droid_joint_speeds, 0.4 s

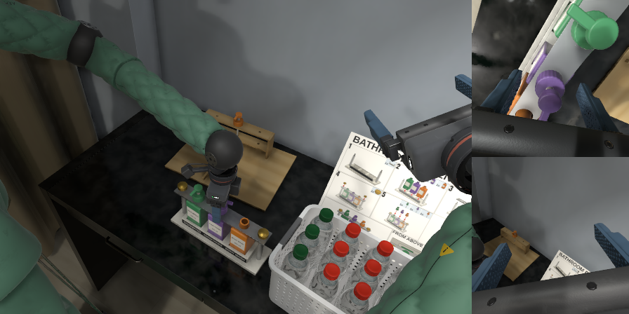R joints 1 35 40 126 -84 78 -55, 582 -511 630, 71 67 -21, 68 -59 43, 110. L joints 57 10 -95 97 56 -84 28, 553 -196 143, 0 1 -100, 89 46 0, 73. Torso joints 911. Base. Camera 129 -574 896, 55 44 -71, 66 -75 5

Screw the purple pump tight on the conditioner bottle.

[0.00, 0.00, 0.00, 0.00, 0.00, 0.00, 0.00, 0.00, -0.11, 0.01, 0.13, 0.00, -0.09, -0.09, 0.79, 0.70, -0.002, 0.000, 0.000, 0.000]
